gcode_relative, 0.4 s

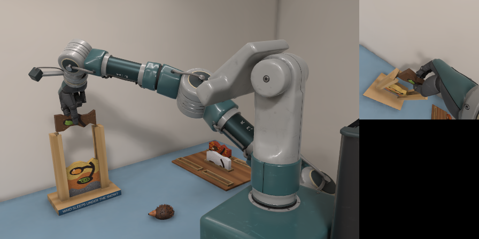R 711 -9 263, 3 -12 -99, 98 -20 6, 10, tips 15 33 125, 25 57 126, 7 58 125, -10 43 56, -22 42 52. Base. Camera -169 440 516, 67 -69 -27, -72 -69 -3

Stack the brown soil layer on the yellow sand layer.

G91 G1 X-0.4 Y0.5 Z-15.5 A0.0 B0.0 C0.0 S0.0
